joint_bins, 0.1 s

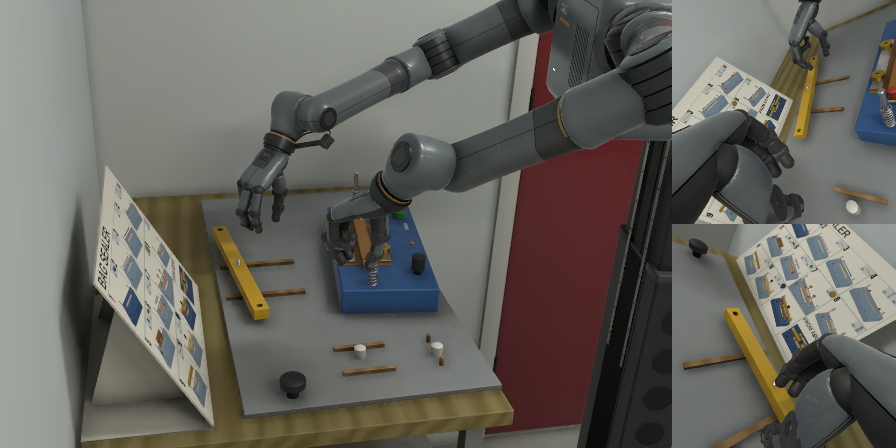R joints 47 34 -58 75 64 -45 -7, 657 -72 116, -2 1 -100, 66 75 -1, 41, tips 17 18 124, 26 75 125, 6 75 125, -13 40 66. L joints 61 94 -93 127 51 -22 36, 499 251 208, 0 0 -100, -82 57 0, 28, tips 17 -24 124, 26 -69 124, 6 -69 124, -13 -40 67. Torso joints 850. Base. Camera 591 1430 840, -4 -90 -44, -100 3 3

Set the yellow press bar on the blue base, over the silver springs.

130 111 128 109 100 129 164 109 128 128 128 128 128 128 128 128 128 128 128 128 128 128 128 128 128 128 128 75 128 128 128 128 128 128 128 128 128 128 128 128 128 128 128 128
